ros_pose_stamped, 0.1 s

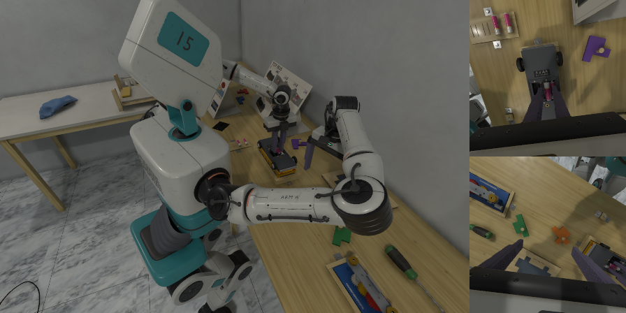R 400 -299 934, 0 0 -100, 0 100 0, 128. L 478 -17 845, 0 -1 -100, 95 -33 0, 22. Base. Camera -156 -571 1506, 44 62 -65, 79 -61 -5
right_pose: {position: {x: 0.3996, y: -0.2991, z: 0.9337}, orientation: {x: 0.000, y: -1.000, z: 0.000, w: 0.000}}
right_gripper: {position: 0.1280}
left_pose: {position: {x: 0.4777, y: -0.0174, z: 0.8449}, orientation: {x: 0.814, y: 0.580, z: -0.002, w: 0.002}}
left_gripper: {position: 0.0225}
base: {forward: 0.0000, left: 0.0000, turn_left: 0.000}

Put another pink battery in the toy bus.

right_pose: {position: {x: 0.3994, y: -0.2989, z: 0.9339}, orientation: {x: 0.000, y: -1.000, z: 0.000, w: 0.000}}
left_pose: {position: {x: 0.4773, y: -0.0173, z: 0.8438}, orientation: {x: 0.814, y: 0.581, z: -0.002, w: 0.003}}
left_gripper: {position: 0.0280}
base: {forward: 0.0002, left: 0.0001, turn_left: 0.000}
